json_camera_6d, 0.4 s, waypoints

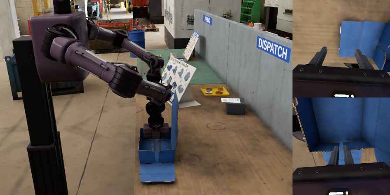R 47 233 1366, 4 92 39, 100 -3 -2, 13. L 49 80 1717, 4 94 34, -2 34 -94, 76. Base. Camera 759, -4 -94 -34
{"right": {"position": [0.047, 0.233, 1.366], "rotation": [0.006, -0.388, 0.921, 0.999, -0.033, -0.021], "gripper": 0.013}, "left": {"position": [0.049, 0.080, 1.717], "rotation": [0.999, -0.028, -0.029, -0.017, 0.344, -0.939], "gripper": 0.076}, "base": [0.000, 0.000, 0.000]}

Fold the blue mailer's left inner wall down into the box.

{"right": {"position": [0.048, 0.238, 1.368], "rotation": [0.009, -0.390, 0.921, 0.999, -0.031, -0.022], "gripper": 0.014}, "left": {"position": [0.052, 0.109, 1.796], "rotation": [0.999, -0.028, -0.029, -0.013, 0.465, -0.885], "gripper": 0.076}, "base": [0.000, 0.000, 0.000]}
